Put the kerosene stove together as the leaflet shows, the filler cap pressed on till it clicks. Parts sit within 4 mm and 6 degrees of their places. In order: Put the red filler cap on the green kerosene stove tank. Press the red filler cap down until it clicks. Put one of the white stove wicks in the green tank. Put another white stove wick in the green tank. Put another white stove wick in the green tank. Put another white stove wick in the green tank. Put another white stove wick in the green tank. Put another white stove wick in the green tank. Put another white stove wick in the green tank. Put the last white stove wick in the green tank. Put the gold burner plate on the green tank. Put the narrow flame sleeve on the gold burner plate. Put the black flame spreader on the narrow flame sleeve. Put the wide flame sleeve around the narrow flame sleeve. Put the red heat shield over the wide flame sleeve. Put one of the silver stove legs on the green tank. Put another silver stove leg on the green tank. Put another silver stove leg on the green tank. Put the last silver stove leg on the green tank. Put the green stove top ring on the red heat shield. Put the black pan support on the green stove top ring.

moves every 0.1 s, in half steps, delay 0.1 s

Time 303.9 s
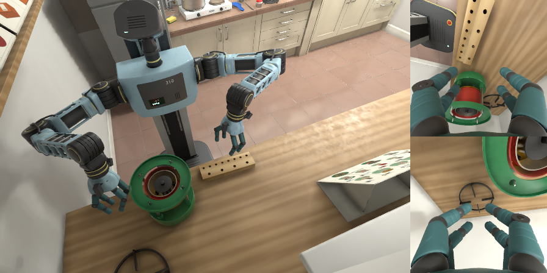C551 R413658312507594466598499518022t519481631i519519631m481519631r481481631e346629366 L505667374481597487560501420070t519543631i519457631m481457631r481543631e557626446

hold
hold
hold
hold
hold
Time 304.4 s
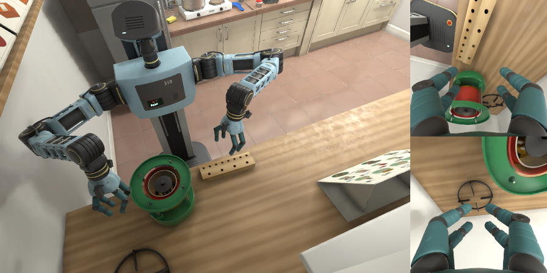C551 R415657311507594466598500519022t519481631i519519631m481519631r481481631e345629363 L506667375481597486561501421070t519543631i519457631m481457631r481543631e555626446

hold
hold
hold
hold
hold
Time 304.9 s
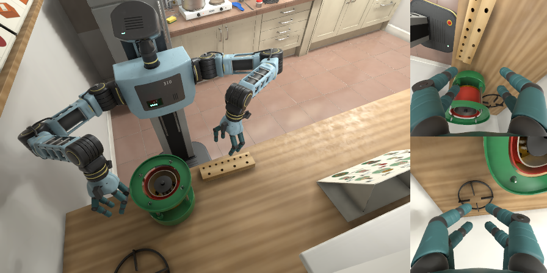C551 R414657311507594466598500519022t519481631i519519631m481519631r481481631e345629363 L505667374481597486561501421070t519543631i519457631m481457631r481543631e555626446

R499508486503498500500
R499518470507494502500
R500538449511490504500
R498554434514488504500
R499576426515486503500
R497592423514486504500
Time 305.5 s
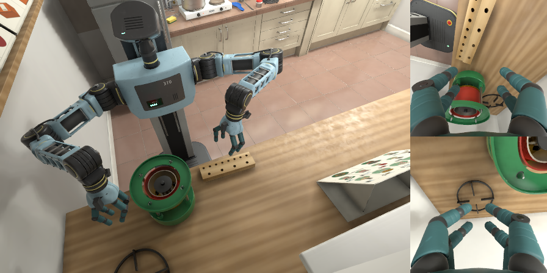C551 R414662305507596471597500523022t519481631i519519631m481519631r481481631e349631361 L505667374481597486561501421070t519543631i519457631m481457631r481543631e555626446

R496608428513486503500
R496618434511488504500
R495624443508490504500
R493626449505492503500
R492628458504494502500
